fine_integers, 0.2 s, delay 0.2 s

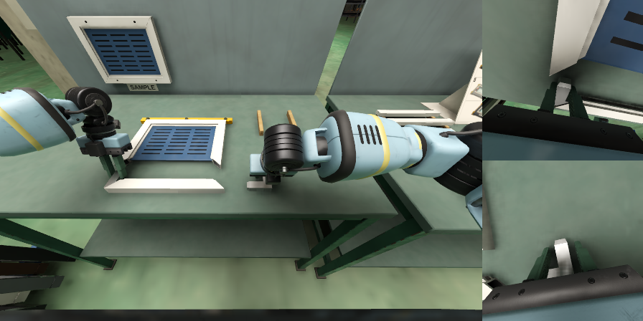R 516 -78 18, 42 -1 -91, -1 -100 0, 46. L 519 379 21, -36 1 -93, -1 -100 0, 23. Base. Head 0 47. Camera 211 0 408, 68 0 -73, 0 -100 0
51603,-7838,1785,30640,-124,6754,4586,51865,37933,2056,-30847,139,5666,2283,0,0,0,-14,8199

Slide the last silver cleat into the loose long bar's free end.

51592,-7841,1807,30640,-117,6752,1286,51877,37912,2005,-30836,121,5665,1284,0,1,0,-18,8192
